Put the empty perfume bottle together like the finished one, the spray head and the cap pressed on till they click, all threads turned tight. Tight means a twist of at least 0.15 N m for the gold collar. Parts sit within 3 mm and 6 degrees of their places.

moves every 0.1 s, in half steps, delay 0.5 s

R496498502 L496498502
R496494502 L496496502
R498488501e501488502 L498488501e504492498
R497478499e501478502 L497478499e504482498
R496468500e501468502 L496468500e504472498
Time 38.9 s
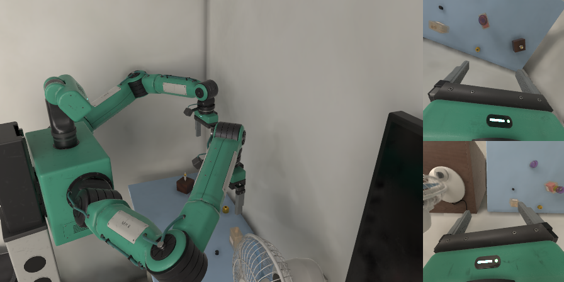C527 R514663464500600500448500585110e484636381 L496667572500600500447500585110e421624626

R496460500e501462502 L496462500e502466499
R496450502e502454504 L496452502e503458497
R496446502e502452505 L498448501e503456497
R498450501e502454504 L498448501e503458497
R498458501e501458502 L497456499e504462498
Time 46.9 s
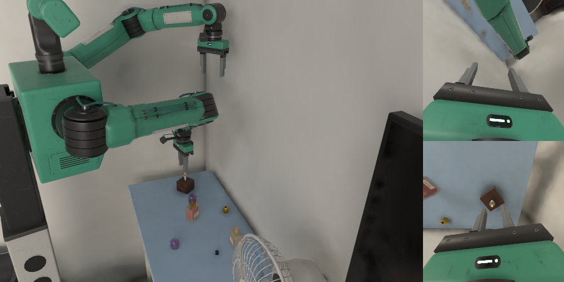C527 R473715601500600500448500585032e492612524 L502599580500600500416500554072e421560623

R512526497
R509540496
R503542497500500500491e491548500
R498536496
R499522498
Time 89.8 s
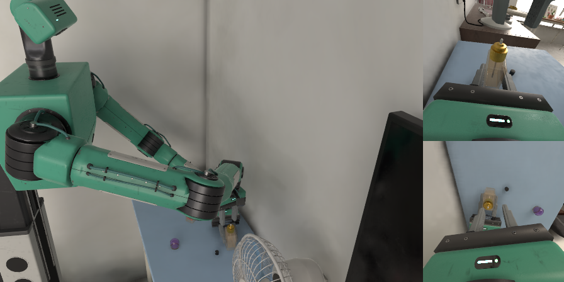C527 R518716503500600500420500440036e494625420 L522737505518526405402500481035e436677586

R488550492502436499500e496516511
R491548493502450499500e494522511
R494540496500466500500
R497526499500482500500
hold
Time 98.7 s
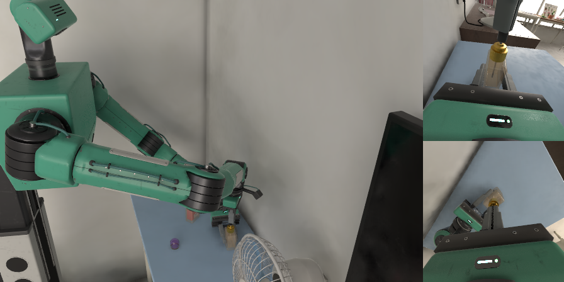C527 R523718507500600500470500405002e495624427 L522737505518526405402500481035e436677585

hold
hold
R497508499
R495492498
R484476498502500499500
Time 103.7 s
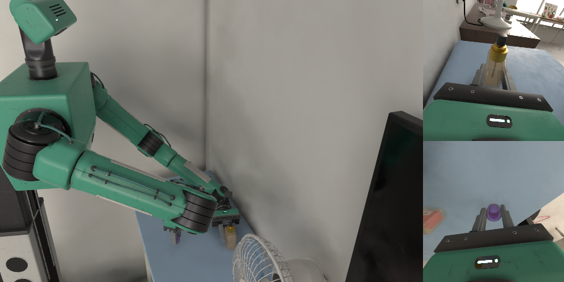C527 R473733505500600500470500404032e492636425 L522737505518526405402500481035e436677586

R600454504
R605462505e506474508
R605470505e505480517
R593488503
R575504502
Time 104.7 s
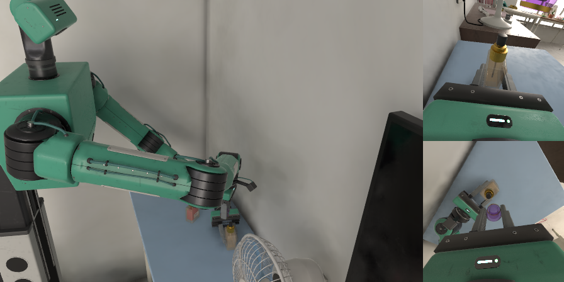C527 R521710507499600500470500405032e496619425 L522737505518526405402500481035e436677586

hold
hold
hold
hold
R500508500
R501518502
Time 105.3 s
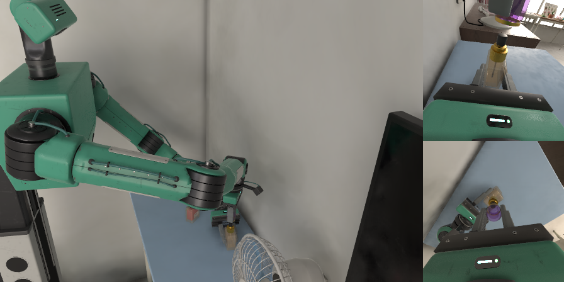C527 R523713507500600500470500405032e496621426 L522737505518526405402500481035e436677586

R500526500
R500524500
R497522499
R497516499
R497512499502500499500
R497508499
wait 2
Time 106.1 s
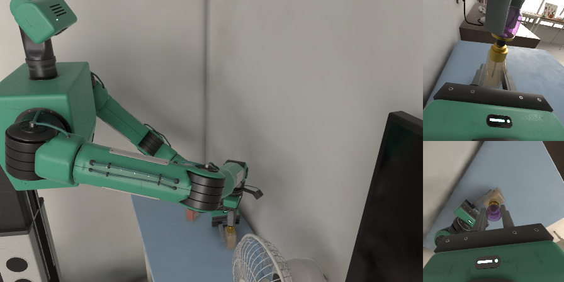C527 R523719507500600500470500405032e495625428 L522737505518526405402500481035e436677586

hold
hold
hold
R499502498
R498500496
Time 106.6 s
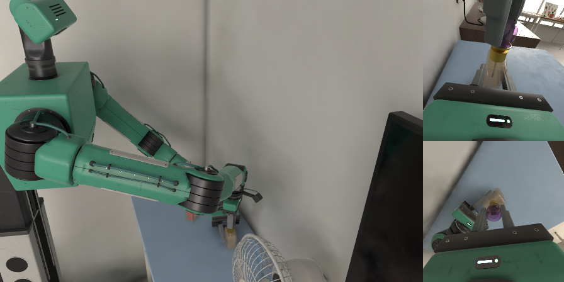C527 R523721507500600500470500404032e495626428 L522737505518527405402500481035e436677586

R500500496
hold
R498502496
R497502499
hold
R497502499
R497508499
R497514499
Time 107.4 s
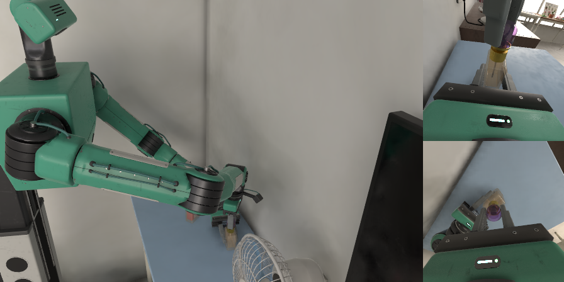C527 R523721507500600501470501404032e495626428 L522737505518527405402500481035e436677586

R499516498
R499522498
R499524498
R499526498
R499528498
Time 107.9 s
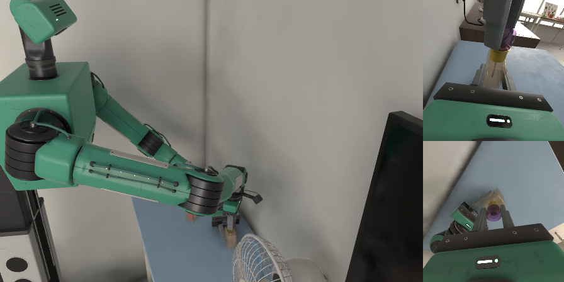C527 R523722507500600500470500405032e494627428 L522737505518527405402500481035e436677586

hold
hold
R499512498
R499500498
R499498498
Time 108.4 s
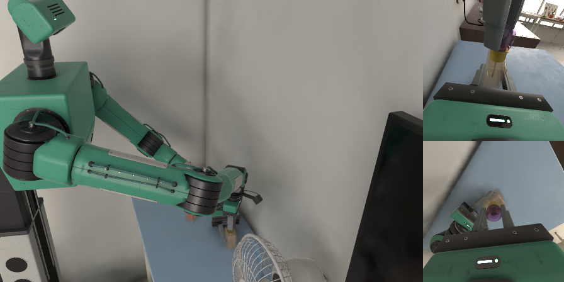C527 R523722507500600501470501404032e494627429 L522737505518526405402500481036e436677585

R497498499500500500514 L497500499500500500530
hold
hold
hold
R497494499 L498494501
R499484498 L496484511
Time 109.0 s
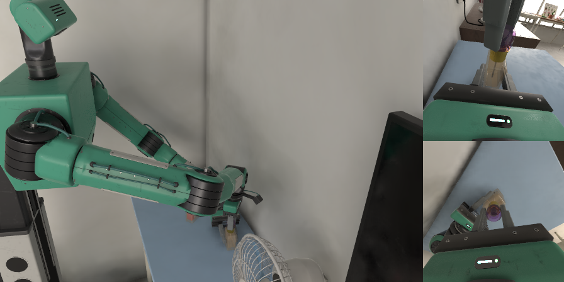C527 R523722507500600500471500404038e494627428 L522738505518526405402500481041e436677586

R499472498 L493472525e499486533
R497450499 L490454548
R497432499 L487436565
R497422499 L485430570
R497430499e508458492 L486434563
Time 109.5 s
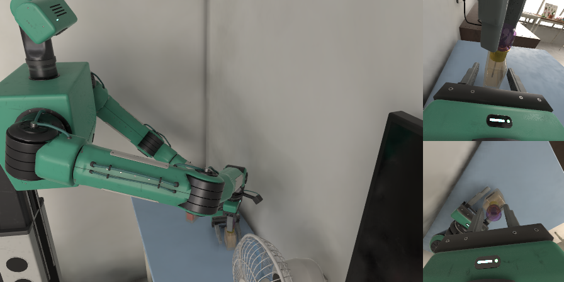C527 R523721507500600500470500404046e495626428 L522737505518526405402500481066e435677587

R499448498 L490450546
R499466498 L493466529
R497484499 L497484512
R497494497
hold
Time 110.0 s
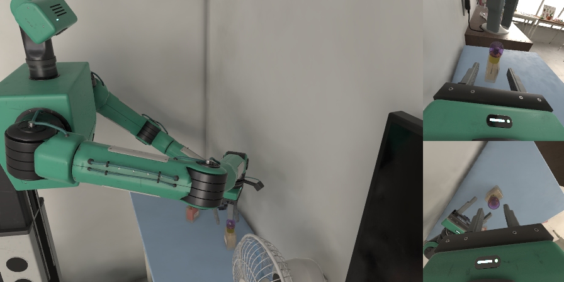C527 R523705507500600501470501405046e497617424 L519722521518527405402500481066e429669606

L497498497
hold
L497498499
hold
hold
hold
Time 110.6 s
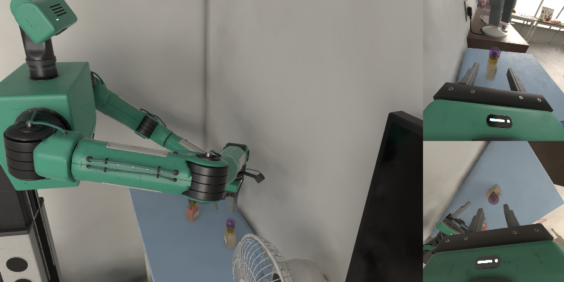C527 R523700507500600501470500405046e497614423 L519718525518526405402500481066e428667610

hold
hold
hold
hold
hold
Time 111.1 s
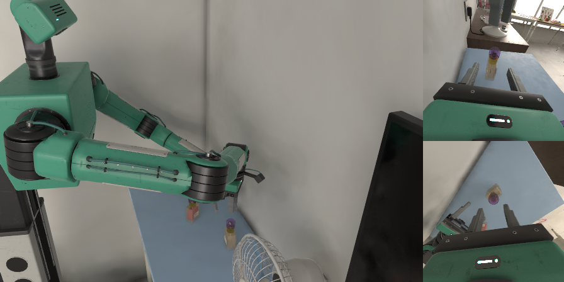C527 R523701507500600500470500405046e497614423 L518718525518526405402500481066e428667610

hold
hold
hold
hold
hold
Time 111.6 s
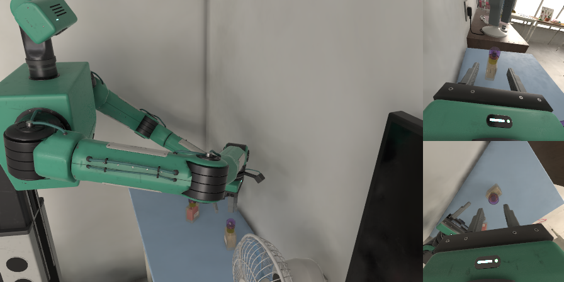C527 R523701507500600500470500405046e497614423 L518718525518526405402500481066e428667610

done
